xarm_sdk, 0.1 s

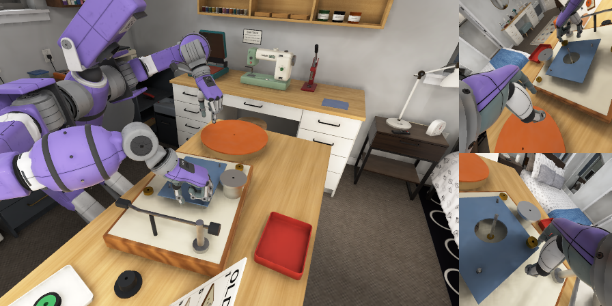R 552 -234 968, 0 0 -100, 91 42 0, 33, tips 15 15 124, 13 82 125, 6 43 74, -10 40 66. L 486 79 1051, 0 0 -100, -82 57 0, 28, tips 15 -17 124, 15 -77 125, 7 -43 74, -10 -40 66. Base. Camera 741 -649 1423, -19 80 -56, 97 25 3
right.set_servo_cartesian([552.3, -234.2, 968.0, -179.9, -0.1, 114.7])
right.set_gripper_position(290)
right.move_thumb(14.7, 14.7, 124.3)
right.move_index(13.3, 81.6, 125.2)
right.move_middle(6.4, 43.2, 73.8)
right.move_ring(-9.8, 40.4, 65.9)
left.set_servo_cartesian([486.2, 79.2, 1051.3, 179.9, 0.0, -125.0])
left.set_gripper_position(245)
left.move_thumb(15.0, -17.3, 124.0)
left.move_index(14.7, -76.7, 125.1)
left.move_middle(6.5, -43.1, 74.1)
left.move_ring(-9.7, -40.2, 66.0)
base.move(0.0, 0.0, 0.0)

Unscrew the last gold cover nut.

right.set_servo_cartesian([546.6, -217.4, 968.5, -179.9, -0.1, 115.0])
right.set_gripper_position(277)
right.move_thumb(14.8, 14.6, 124.3)
right.move_index(15.3, 78.9, 125.4)
right.move_middle(6.4, 43.3, 73.6)
right.move_ring(-9.8, 40.5, 65.8)
left.set_servo_cartesian([485.6, 79.8, 1051.7, 180.0, 0.0, -124.9])
left.set_gripper_position(244)
left.move_thumb(15.2, -17.1, 124.0)
left.move_index(15.0, -76.1, 125.3)
left.move_middle(6.5, -43.1, 74.2)
left.move_ring(-9.7, -40.4, 65.7)
base.move(-0.2, 0.1, 0.0)
